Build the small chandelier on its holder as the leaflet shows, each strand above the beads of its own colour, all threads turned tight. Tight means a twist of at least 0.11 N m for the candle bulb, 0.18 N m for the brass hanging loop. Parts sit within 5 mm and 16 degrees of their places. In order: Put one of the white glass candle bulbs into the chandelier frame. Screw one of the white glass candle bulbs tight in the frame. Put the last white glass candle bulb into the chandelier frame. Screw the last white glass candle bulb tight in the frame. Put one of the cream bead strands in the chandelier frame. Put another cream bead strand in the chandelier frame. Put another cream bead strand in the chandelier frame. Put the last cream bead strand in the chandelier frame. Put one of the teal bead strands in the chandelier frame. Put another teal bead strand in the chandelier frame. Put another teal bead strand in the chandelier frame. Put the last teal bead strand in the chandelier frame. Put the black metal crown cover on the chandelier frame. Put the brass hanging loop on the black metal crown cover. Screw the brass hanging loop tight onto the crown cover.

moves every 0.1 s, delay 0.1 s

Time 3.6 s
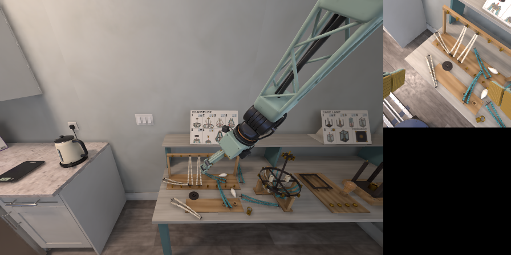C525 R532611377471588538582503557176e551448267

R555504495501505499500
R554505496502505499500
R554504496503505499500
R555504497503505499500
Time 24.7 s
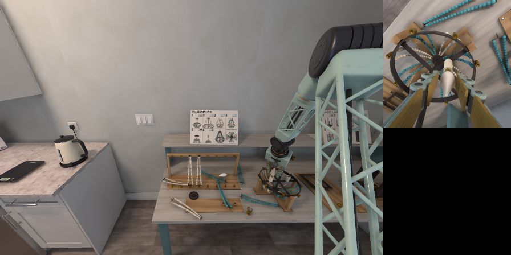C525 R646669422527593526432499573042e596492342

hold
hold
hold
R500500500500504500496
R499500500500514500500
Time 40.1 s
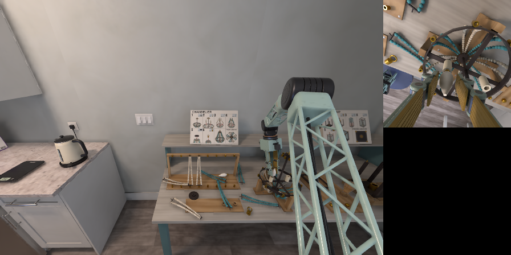C525 R646670425515592465592500539042e599521366

R498499499501455500500
R498498498501455500500
R498498498500456499500
R499498497501457499500
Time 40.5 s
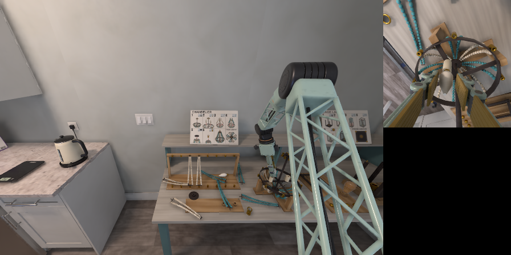C525 R646670424533593481550500587042e591509360

R499499497501457500500
R500499497500456501500
R501500497500456501500
R502500497500459501500
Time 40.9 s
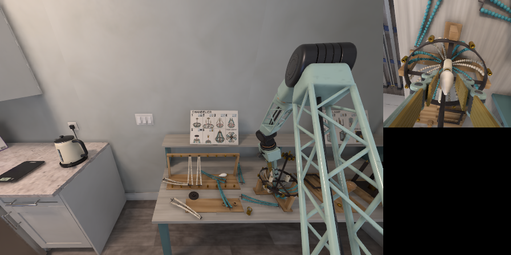C525 R645670424538592504489500599042e589498352

R501499497501463501500
R501500498501467501500
R501500499500478501500
R502500499500490501500
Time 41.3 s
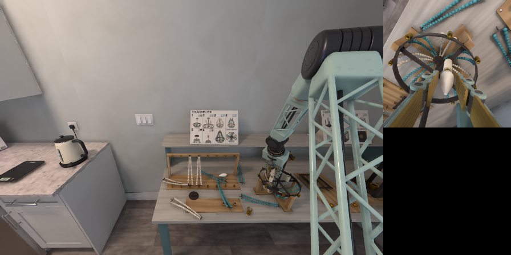C525 R645670423530592524438500579042e594492344

hold
R501501499
R500501500500501501487
R500501500
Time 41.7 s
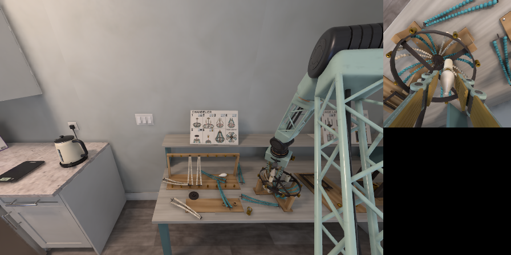C525 R646670422527592526431500573042e596492342

hold
hold
R500500500500501500496
R500500500500509500500
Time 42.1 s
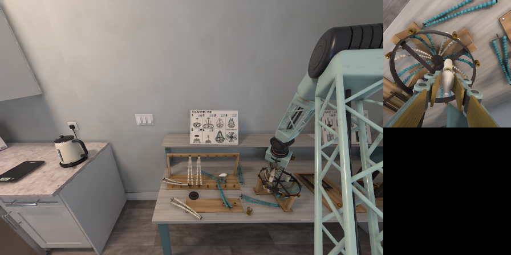C525 R646670422527593526432499573031e596492342

R499500501500522500500
R499500502500531500500
R499500503500537500500
R499500503501540500500
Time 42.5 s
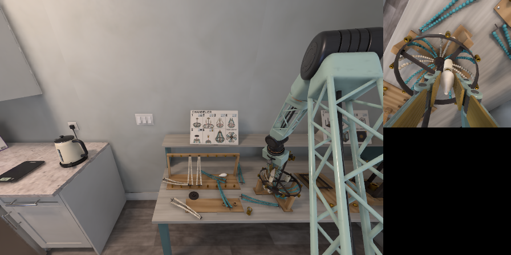C525 R645670423533593517453500588031e593494346

R500501504502543499500
R500501504503543499500
R501501504503543499500
R502501504504543499500
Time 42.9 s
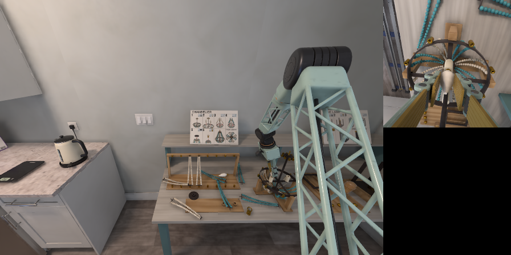C525 R645670423537593493513503599031e589502356

R502501504504543498500
R503501504504543498500
R503502503503543498500
R503502503503543498500
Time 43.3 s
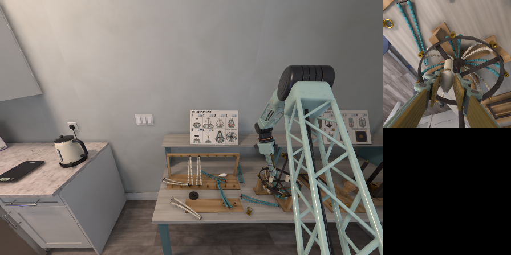C525 R645669424527592472569502573031e593514364

R503502503503543498500
R504502502503540498511
R503502502502526498500
hold
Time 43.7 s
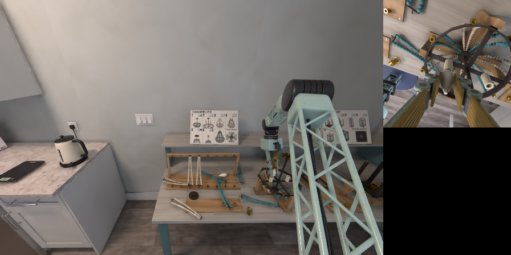C525 R646669425506592462598502520031e603525368

hold
R500499500502496499500
R499500500501482499500
R498500499501466499500
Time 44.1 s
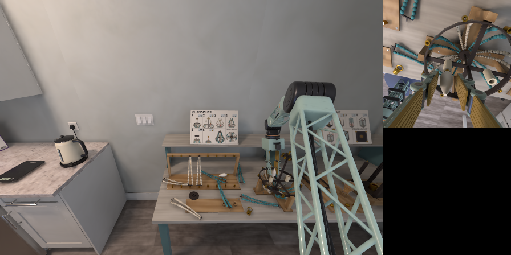C525 R647670425505592462599500513042e604525367

R496499500501457499500
R498499499500455499500
R498499499500456499500
R498499498500456499500
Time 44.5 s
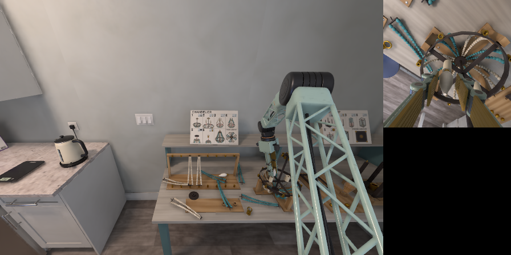C525 R646670425523593470579500562042e595516365

R498498497501456500500
R499499497501456500500
R500499497501456500500
R499499498500456500500
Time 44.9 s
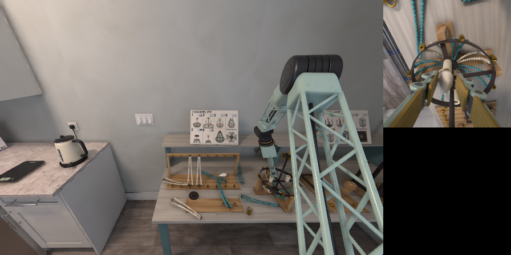C525 R645670424537592490527500596042e589504357

R500499497500456501500
R501500497500457501500
R502499497501461501500
R501500498501465501500
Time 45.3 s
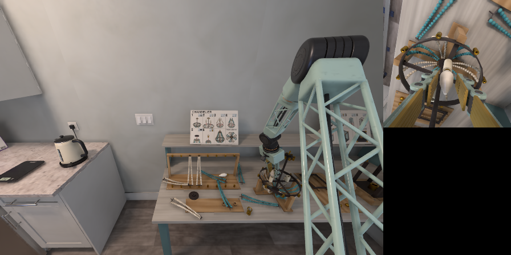C525 R645670423536592513464501593042e591495348

R502500499501473501487
R502500499500486501500
R501501499500496501500
R500501500500500501500
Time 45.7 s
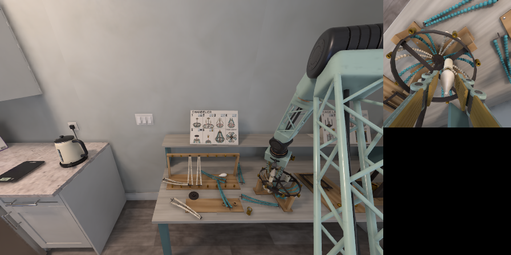C525 R645670423528592526432500573037e596492342

R500501499500501501496
hold
R500501500500506500500
R499501500500519500500
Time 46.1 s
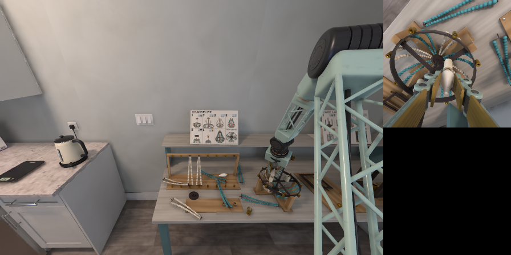C525 R646670422527593526431500573031e596492342

R499501501500530500500
R499501502500537501500
R499501503502541501500
R499501503502543500500
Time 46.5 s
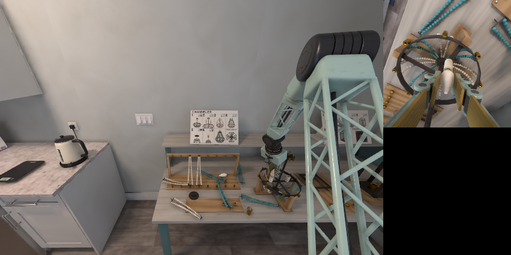C525 R645670423535593513463501593031e591495348

R500501504503544499500
R501501504503543499500
R501502504504543499500
R502502504504543499500
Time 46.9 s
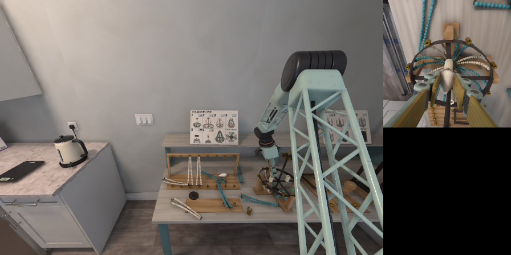C525 R645670423536592488525503597031e589505358

R502502504504543499500
R503502504504543498500
R503502503503544498500
R503502503503544498500
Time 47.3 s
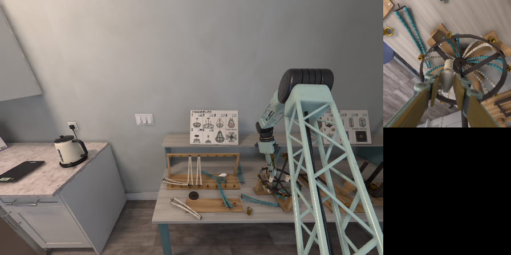C525 R645670424523592469577502564031e595516365

R504502502502543498511
R503502502502529497500
R502502502502512497500
R499500500502502498500
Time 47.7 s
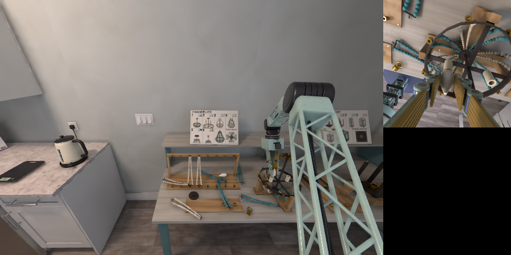C525 R646670425504592461599501513038e604526368

R500499500502499499500
R500500500501486499500
R498500499501469500500
R496499499501458499500
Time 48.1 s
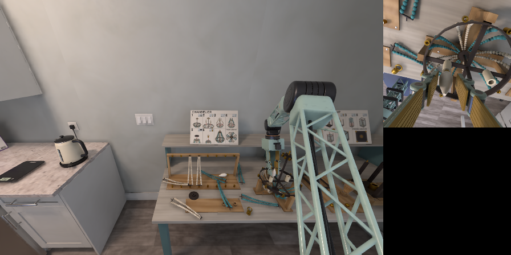C525 R647670425507592463598500518042e603525367

R498499499501455499500
R498499499500455499500
R498499499500456499500
R498499498501456499500
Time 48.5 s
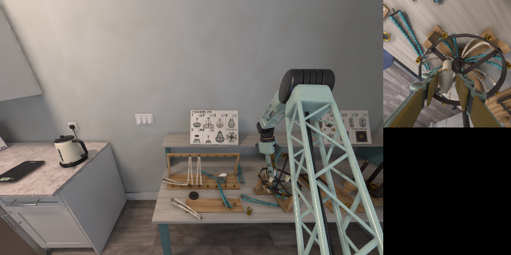C525 R646670425527593473570500571042e594514363

R498499498501456500500
R499499497500456500500
R500499497500456500500
R500499497501456501500
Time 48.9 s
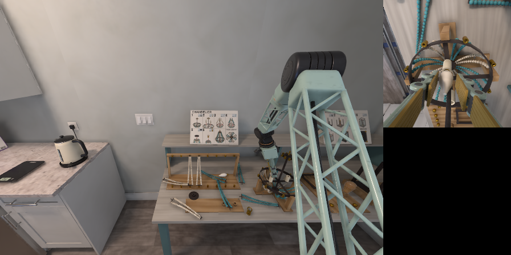C525 R645670424538592495514500599042e589502356

R501499497501457501500
R501499497500460501500
R501500498500464501500
R502500498501470501500
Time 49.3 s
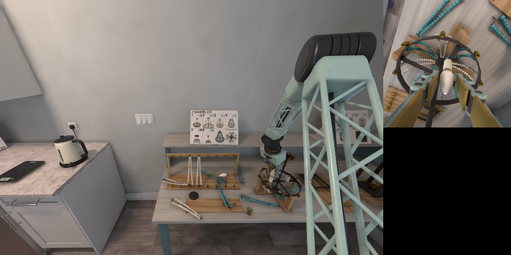C525 R645670423534592517454500589042e592494347

R502500499501483501500
hold
R501501500
hold
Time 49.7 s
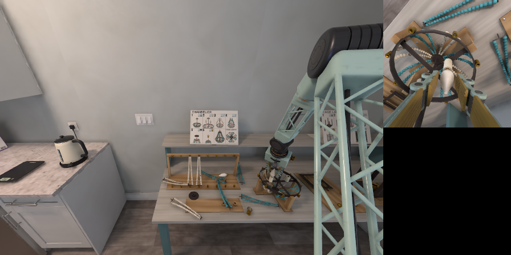C525 R645670422528592527431500572042e596492342

hold
R500500500500500500486
R500500500
hold
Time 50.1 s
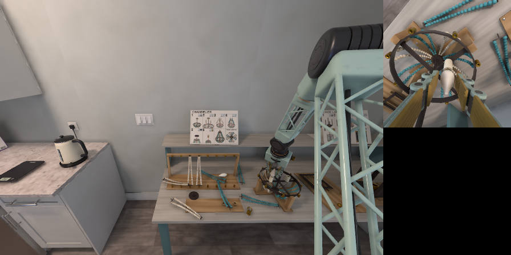C525 R646670422527592527431499573042e596492342

hold
R500500500500501500500
R500500501500510500500
R499500501500523500496
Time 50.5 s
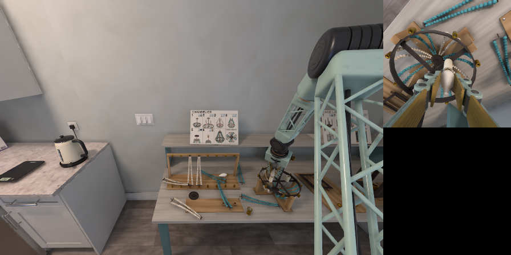C525 R646670422528592526432499573031e596492342

R499500502500532500500
R499501503501538500500
R499501503502541501500
R500501504502543500500
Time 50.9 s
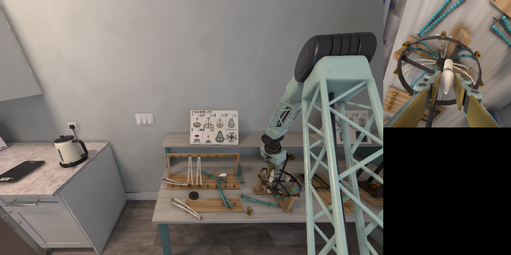C525 R645670423536593511467501595031e591496349

R500501504503543500500
R501501504504543498500
R502501504505543498500
R502501504504543498500
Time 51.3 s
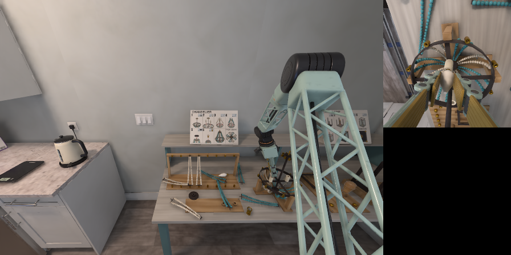C525 R645670424535592486530503595031e589506358

R502501504503543499500
R503502504503543498500
R503502503503543498500
R503502503503543498500
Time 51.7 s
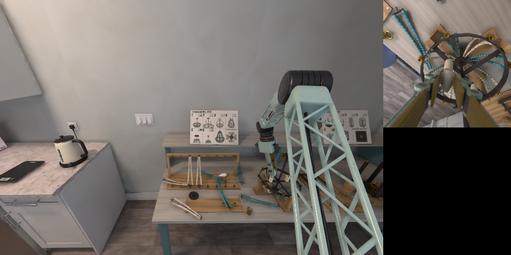C525 R646670424521592467580502560031e596518366

R503502502503539498511
R502502502503524497500
hold
hold
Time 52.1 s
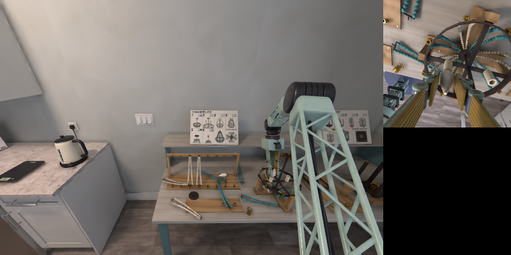C525 R646670425504592461599501512042e604526368

R500499500501495499500
R500500500501481500500
R498500499500465500500
R497499499500457499500
